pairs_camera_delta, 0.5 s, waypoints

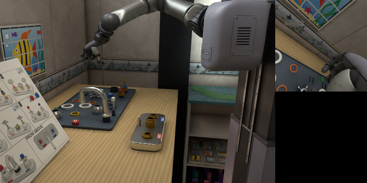R -199 -118 1106, 0 96 29, -86 -15 48, 21, tips 14 16 91, 14 63 91, 5 37 62, -8 34 55. Base. Camera 396, 1 -96 -29

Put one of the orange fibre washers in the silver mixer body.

position x=-5 y=+171 z=+58 rotation rx=+0.0 ry=+12.3 rz=+4.1 grip=+1 thumb thumb_x=+0 thumb_y=+0 thumb_z=+0 index index_x=-1 index_y=+0 index_z=+0 middle middle_x=+0 middle_y=+0 middle_z=+0 ring ring_x=+0 ring_y=+0 ring_z=+0
